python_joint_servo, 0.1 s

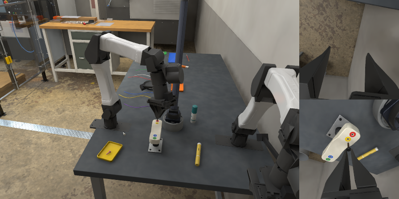R joints 77 -10 110 65 96 22, 118 -57 134, 16 22 -96, -81 58 0, 9. L joints 0 26 71 84 89 2, 399 296 129, -1 -1 -100, -2 100 -1, 75. Camera 832 52 643, -84 -17 -51, -20 98 0
right.servo_j([1.343, -0.172, 1.919, 1.137, 1.674, 0.377])
right.gripper.move(0.009)
left.servo_j([0.002, 0.449, 1.243, 1.460, 1.560, 0.027])
left.gripper.move(0.075)

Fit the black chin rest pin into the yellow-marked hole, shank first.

right.servo_j([1.340, -0.172, 1.935, 1.121, 1.674, 0.372])
right.gripper.move(0.000)
